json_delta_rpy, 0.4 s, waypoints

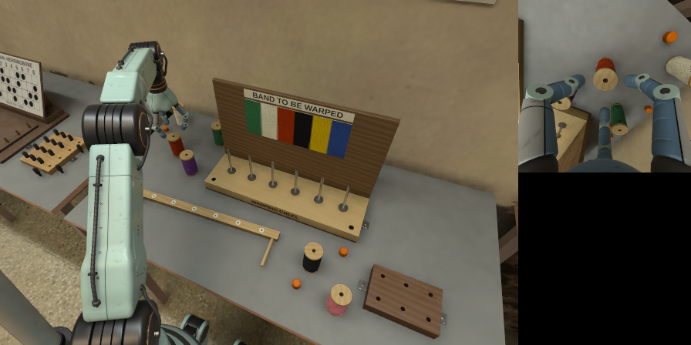R 529 328 126, -1 0 -100, 100 -1 -1, 64, tips 0 -40 147, 34 20 147, -34 20 146. Base. Camera -34 -297 753, 59 31 -75, 42 -90 -4

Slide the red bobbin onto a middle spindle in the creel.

{"arm": {"position": {"x": -1.3, "y": 3.6, "z": -20.0}, "rotation": {"roll": 0.3, "pitch": -0.5, "yaw": 0.0}, "grip": 0.39, "thumb": {"thumb_x": 0.0, "thumb_y": 5.0, "thumb_z": -1.0}, "index": {"index_x": -6.0, "index_y": -3.0, "index_z": -1.0}, "middle": {"middle_x": 5.0, "middle_y": -3.0, "middle_z": -1.0}}}
